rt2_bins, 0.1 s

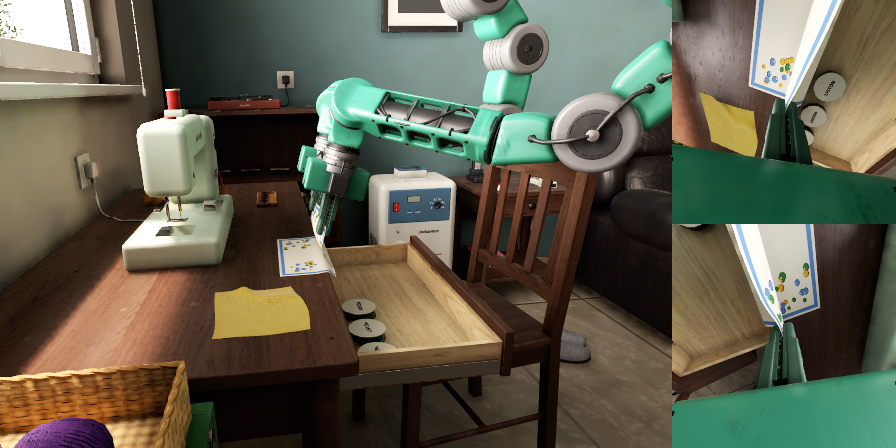R 361 -209 167, 26 0 -96, 96 0 26, 2. L 363 -33 167, 26 0 -97, -97 0 -26, 2. Base. Camera 451 789 436, -13 -95 -28, -99 14 -2

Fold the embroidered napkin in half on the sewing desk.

0 131 128 126 127 131 128 255 131 128 126 128 131 128 255 128 128 128
